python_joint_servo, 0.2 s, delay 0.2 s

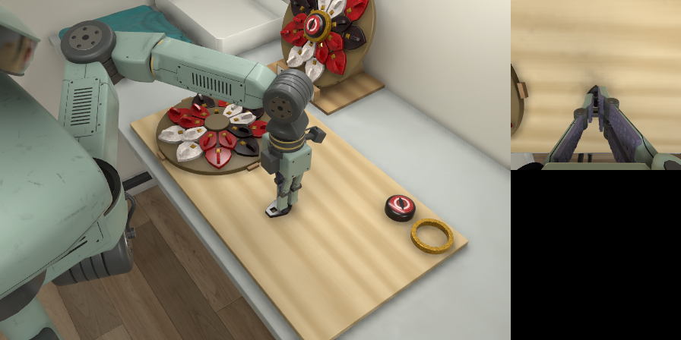R joints -59 104 83 127 75 87 -59, 597 -42 45, 0 0 -100, -17 -99 0, 6. Torso joints 591. Base. Camera 95 -487 787, 49 51 -71, 71 -70 -2
arm.servo_j([-1.033, 1.814, 1.448, 2.222, 1.303, 1.518, -1.024])
arm.gripper.move(0.006)
torso.move(0.591)
base.move(0.000, 0.000, 0.000)

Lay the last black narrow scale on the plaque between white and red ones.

arm.servo_j([-1.035, 1.821, 1.436, 2.219, 1.291, 1.524, -1.022])
arm.gripper.move(0.004)
